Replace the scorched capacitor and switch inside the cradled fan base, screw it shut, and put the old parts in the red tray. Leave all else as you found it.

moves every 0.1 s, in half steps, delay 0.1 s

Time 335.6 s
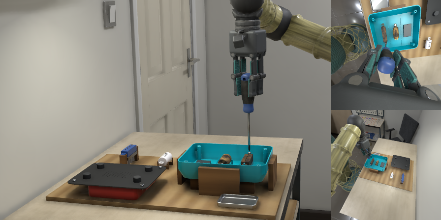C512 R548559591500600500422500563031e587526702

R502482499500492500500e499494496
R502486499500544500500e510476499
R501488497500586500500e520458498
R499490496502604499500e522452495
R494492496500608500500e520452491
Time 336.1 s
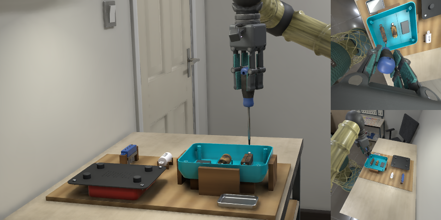C512 R548555591500600500445500583031e588522701

R489494493500610500500e520450489
R486496490500608500500e516450484
R482496485500608500500e514450479
R482498485500608500500e514450477
R482498485500610500500e513450475
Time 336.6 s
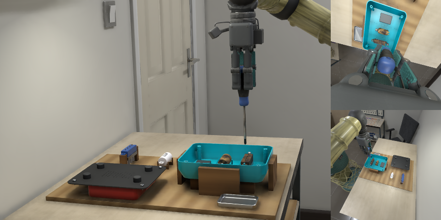C512 R545554589500600500533500595031e593508698

R481498485500610500500e514450472
R482500485500610500500e516448470
R481500485503610501500e517446467
R481498485502612499500e516444463
R481498485500614500500e517446461
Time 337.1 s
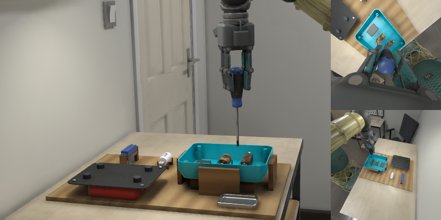C512 R539554584500600500600500509031e597494690

R481498485501614502500e521444460
R481500485501616502500e521444453
R480498483500614500500e521442449
R480498483500614500500e522442445
R479498486500614500500e525442440
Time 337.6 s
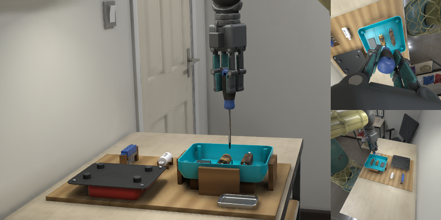C512 R533554580500600500555500417031e602479678

R481500487500614500500e526444437
R484500488500614500500e527446435
R486504490501614502500e530446429
R489506493501614502500e533448426
R495506497500614500500e538450423
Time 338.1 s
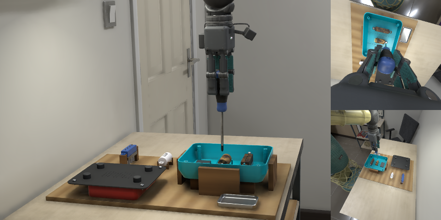C512 R529555577500600500453500412031e609464660

R497506499500612500500e539452420
R500506500500614500500
R500506500502614499500e542458409
R502504499502614499500
R501502502501588502500e532474423
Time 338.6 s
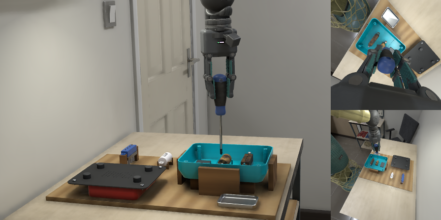C512 R528557577501600500400501500031e620452637

R500500500501542502500
hold
hold
hold
hold
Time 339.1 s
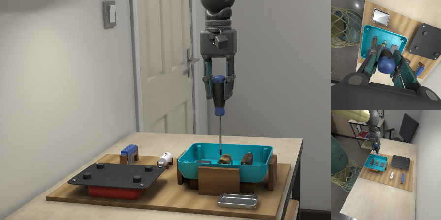C512 R528557577500600500404500529031e624448627

R502510499
R503520497
R503522497
R503520497
R501516497
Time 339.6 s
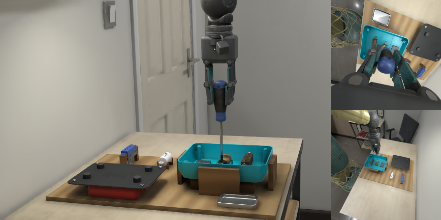C512 R529561577500600500404500529031e623448626

R500512500
R500508500
R500506500500492500500
R501506497500454500500e479516547
R499506498500412500500
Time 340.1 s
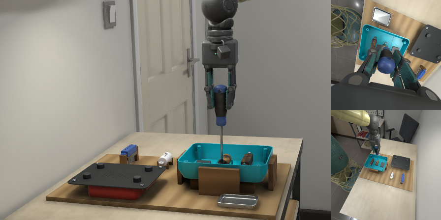C512 R529564576500600500403500523031e622449626

R499506503499392498500e454540599
R498506501499388498500
R499506498499388498500e452552591
R501506497500388500500
R500506500498386501500e454558580
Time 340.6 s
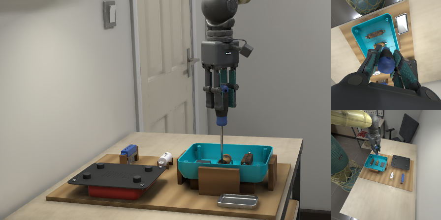C512 R529563576500600501421501438031e611459648

R500506500497388499500
R499506498497388499500e455564569
R499506498497388499500
R499506498497388499500e460566559
R502506499496386499500
